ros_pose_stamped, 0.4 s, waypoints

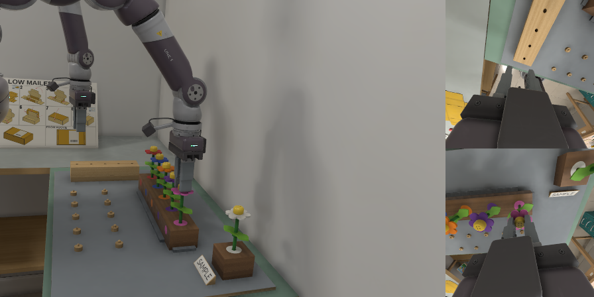R 536 -132 159, 1 0 -100, 11 -99 0, 22. L 320 375 182, 0 0 -100, 18 -98 0, 33. Base. Camera 268 -1025 491, 36 90 -25, 93 -35 10
right_pose: {position: {x: 0.5358, y: -0.1320, z: 0.1592}, orientation: {x: 0.998, y: 0.057, z: 0.004, w: 0.002}}
right_gripper: {position: 0.0215}
left_pose: {position: {x: 0.3197, y: 0.3750, z: 0.1816}, orientation: {x: 0.996, y: 0.090, z: -0.002, w: 0.002}}
left_gripper: {position: 0.0327}
base: {forward: 0.0000, left: 0.0000, turn_left: 0.000}

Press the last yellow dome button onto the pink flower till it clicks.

right_pose: {position: {x: 0.5332, y: -0.1329, z: 0.1450}, orientation: {x: 0.998, y: 0.057, z: -0.001, w: 0.002}}
right_gripper: {position: 0.0002}
left_pose: {position: {x: 0.3209, y: 0.3747, z: 0.1815}, orientation: {x: 0.996, y: 0.089, z: -0.003, w: 0.002}}
base: {forward: 0.0001, left: -0.0001, turn_left: 0.000}
